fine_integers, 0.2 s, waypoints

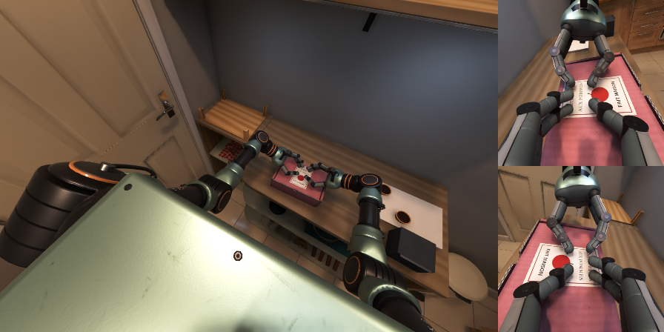R 581 -30 98, 14 84 -52, 96 0 26, 21, tips 0 -19 145, 12 18 146, -12 19 146. L 580 23 98, 14 -84 -52, -96 1 -26, 21, tips 0 20 145, 12 -19 147, -12 -19 146. Base. Camera 118 33 764, 47 25 -85, 48 -88 0
58080,-2958,9793,-15509,-17952,-11381,2088,0,-1949,14524,1151,1842,14644,-1152,1856,14632,58009,2282,9785,15393,-17967,11369,2107,0,1954,14528,1152,-1853,14666,-1152,-1872,14645,0,0,0

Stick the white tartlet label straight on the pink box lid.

57958,-3004,9557,-15532,-18032,-11510,2022,0,-1944,14558,1152,1852,14639,-1151,1866,14627,57854,2392,9459,15480,-17946,11240,2156,0,1934,14534,1152,-1897,14659,-1152,-1923,14716,76,70,6
